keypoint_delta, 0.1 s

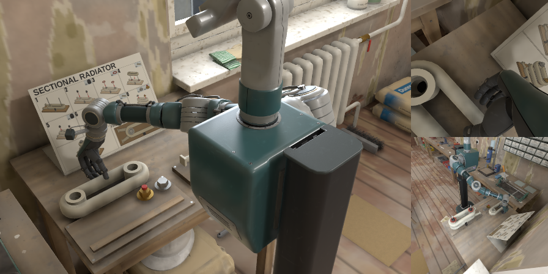R -356 913 1050, 30 89 -35, -76 44 47, 47, tips 15 3 125, 21 67 126, 4 63 126, -12 61 122, -28 70 109. Base. Camera 941, -1 59 81, 100 1 0

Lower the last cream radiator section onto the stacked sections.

R502519498500500500500500500t500500500i500500500m500500500r500500500l500501500 B500500500
